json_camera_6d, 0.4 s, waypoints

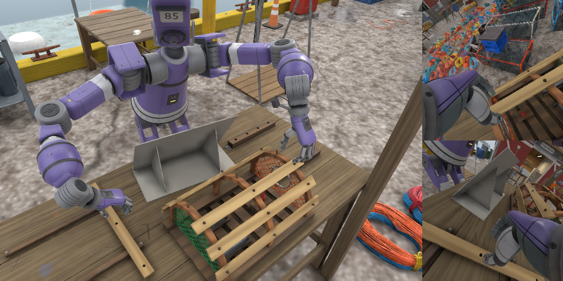R -332 242 1051, -9 71 70, 82 -34 46, 45, tips 15 17 124, 21 77 125, 4 77 125, -13 78 122. L 261 41 1007, -25 64 72, -59 -69 41, 45, tips 15 -17 125, 21 -77 125, 4 -76 125, -12 -77 122. Base. Camera 962, 2 -77 -64
{"right": {"position": [-0.332, 0.242, 1.051], "rotation": [-0.561, -0.615, 0.554, 0.823, -0.340, 0.455], "gripper": 0.045, "thumb": [0.015, 0.017, 0.124], "index": [0.021, 0.077, 0.125], "middle": [0.004, 0.077, 0.125], "ring": [-0.013, 0.078, 0.122]}, "left": {"position": [0.261, 0.041, 1.007], "rotation": [-0.766, 0.328, -0.553, -0.593, -0.691, 0.412], "gripper": 0.045, "thumb": [0.015, -0.017, 0.125], "index": [0.021, -0.077, 0.125], "middle": [0.004, -0.076, 0.125], "ring": [-0.012, -0.077, 0.122]}, "base": [0.000, 0.000, 0.000]}

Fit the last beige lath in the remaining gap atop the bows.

{"right": {"position": [-0.340, 0.284, 1.085], "rotation": [-0.617, -0.590, 0.521, 0.782, -0.383, 0.492], "gripper": 0.045, "thumb": [0.015, 0.018, 0.124], "index": [0.021, 0.076, 0.126], "middle": [0.004, 0.075, 0.125], "ring": [-0.013, 0.076, 0.122]}, "left": {"position": [0.259, 0.038, 1.006], "rotation": [-0.767, 0.327, -0.552, -0.595, -0.686, 0.419], "gripper": 0.045, "thumb": [0.015, -0.017, 0.125], "index": [0.021, -0.076, 0.125], "middle": [0.004, -0.076, 0.125], "ring": [-0.012, -0.077, 0.122]}, "base": [0.000, 0.000, 0.000]}
